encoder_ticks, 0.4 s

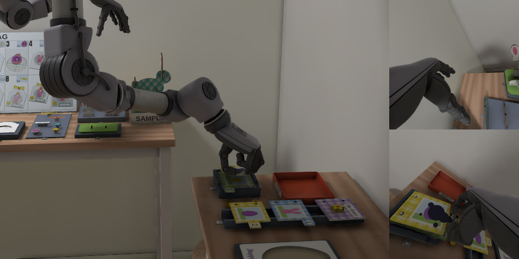R joints -18 14 90 -20 -51 64, 342 -427 61, -1 1 -100, 68 -73 -1, 9, tips 15 28 108, 22 60 110, 5 44 66, -12 41 59, -27 39 53. L joints 23 23 88 24 -74 -1, 593 425 282, 0 0 -100, -100 0 0, 96, tips 15 12 123, 26 -105 124, 5 -106 125, -16 -106 122, -40 -102 103. Torso joints 731. Base. Camera -656 -1325 609, 65 69 -31, 73 -68 0
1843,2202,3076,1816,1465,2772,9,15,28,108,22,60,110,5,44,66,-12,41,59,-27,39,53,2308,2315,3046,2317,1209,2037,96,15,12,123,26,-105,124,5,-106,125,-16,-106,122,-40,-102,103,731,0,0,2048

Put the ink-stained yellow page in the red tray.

1831,2221,3052,1863,1538,2799,0,16,32,107,22,57,108,5,44,67,-11,41,58,-27,38,54,2308,2314,3046,2317,1209,2037,96,15,12,123,26,-105,124,5,-106,125,-16,-106,122,-40,-102,103,731,0,0,2048
